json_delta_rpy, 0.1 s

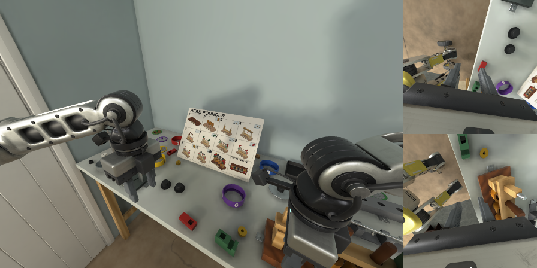R 302 -108 157, 0 -1 -100, 95 -33 0, 38. L 329 230 201, 0 0 -100, 96 -27 0, 43. Base. Camera 129 24 477, 87 23 -44, 26 -97 0

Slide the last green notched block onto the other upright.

{"right": {"position": {"x": 6.2, "y": 20.0, "z": -10.4}, "rotation": {"roll": 0.0, "pitch": 0.0, "yaw": -0.4}}}
